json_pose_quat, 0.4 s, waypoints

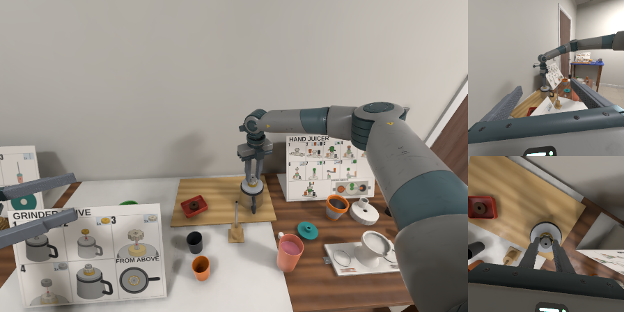R 699 -324 152, 0 0 -100, 6 -100 0, 35. L 540 198 401, 24 -97 -9, -97 -25 7, 128. Base. Camera 138 -31 726, 75 -28 -59, -35 -94 0
{"right": {"position": [0.699, -0.324, 0.152], "rotation": [0.000, 1.000, 0.030, 0.001], "gripper": 0.035}, "left": {"position": [0.540, 0.198, 0.401], "rotation": [0.433, 0.598, -0.435, 0.515], "gripper": 0.128}, "base": [0.000, 0.000, 0.000]}

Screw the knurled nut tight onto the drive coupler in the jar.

{"right": {"rotation": [0.000, 0.865, 0.502, 0.000]}, "left": {"position": [0.541, 0.198, 0.401]}}
